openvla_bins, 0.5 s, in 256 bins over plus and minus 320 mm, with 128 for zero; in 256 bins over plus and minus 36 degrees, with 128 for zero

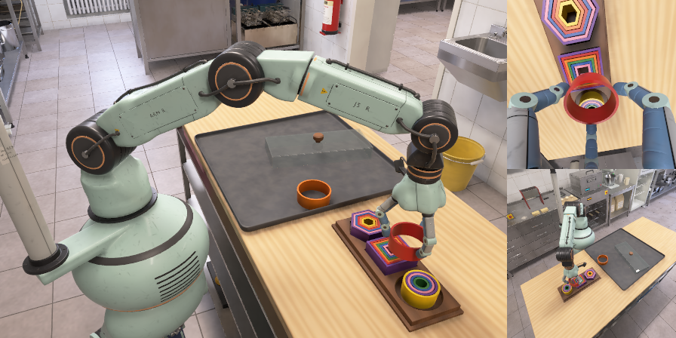R 320 137 849, 5 83 55, 93 16 -33, 74, tips 0 -45 146, 39 22 146, -39 22 146. Base. Camera 705, -1 -83 -56

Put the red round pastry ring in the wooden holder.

133 148 112 128 128 128 106 128 128 128 128 128 128 128 128 128 128 128 128
